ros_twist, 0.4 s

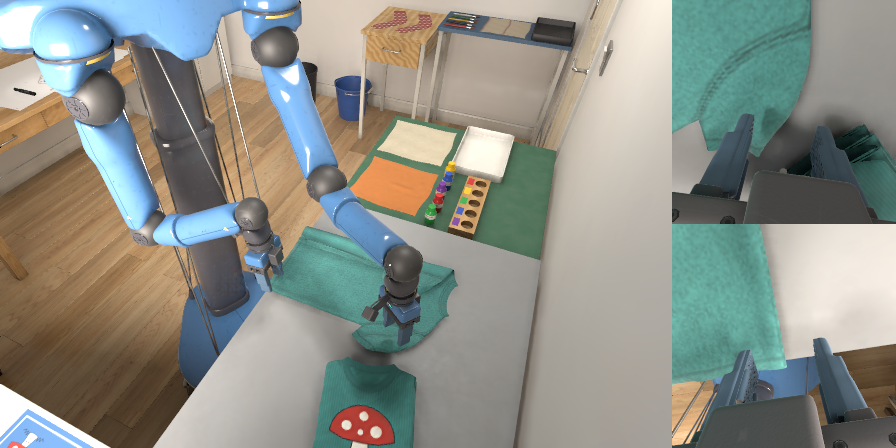R 349 -12 68, 11 7 -99, 47 -88 -1, 49. L 667 132 78, 5 0 -100, 98 -19 5, 50. Base. Camera 1033 -341 958, -57 45 -68, 62 79 1

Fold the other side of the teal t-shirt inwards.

right_twist: {linear: {x: -0.017, y: 0.025, z: -0.002}, angular: {x: 0.00, y: 0.00, z: 0.00}}
right_gripper: {position: 0.049}
left_twist: {linear: {x: 0.021, y: 0.006, z: -0.004}, angular: {x: -0.02, y: 0.01, z: 0.15}}
left_gripper: {position: 0.050}
cmd_vel: {linear: {x: 0.000, y: 0.000}, angular: {z: 0.000}}
